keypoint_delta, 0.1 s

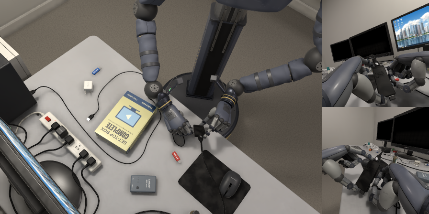R 189 987 432, 65 74 -18, 16 -37 -92, 0, tips 18 34 107, 19 54 108, 7 44 67, -10 42 60, -21 40 54. L 235 957 423, -60 61 -52, 4 67 74, 61, tips 15 5 124, 15 -97 125, 7 -45 63, -10 -43 56, -22 -42 51. Base. Camera 1028, 6 88 48, 100 -7 0

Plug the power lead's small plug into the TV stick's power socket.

R501499500500503505502499496t501504498i500497498m500500499r500500500l500500500 L500500500499489489501510511t500466500i502532500m500500500r500500500l500500500 B500500500
